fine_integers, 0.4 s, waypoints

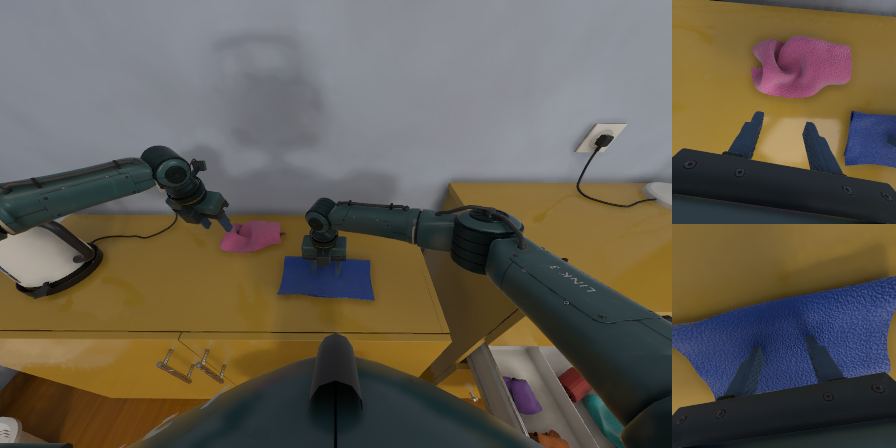R 490 28 265, 1 0 -100, -6 -100 0, 54. L 544 314 390, 26 0 -97, -16 -99 -4, 50. Base. Head 0 43. Camera 112 0 798, 73 0 -68, 0 -100 0
48963,2810,26488,31383,-904,98,5367,54359,31376,38992,-30843,2590,-4092,5018,0,0,0,-13,7516

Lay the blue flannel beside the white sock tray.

48973,2815,25965,31383,-902,96,5367,54340,31385,38963,-30843,2591,-4091,5018,7,6,0,1,7516
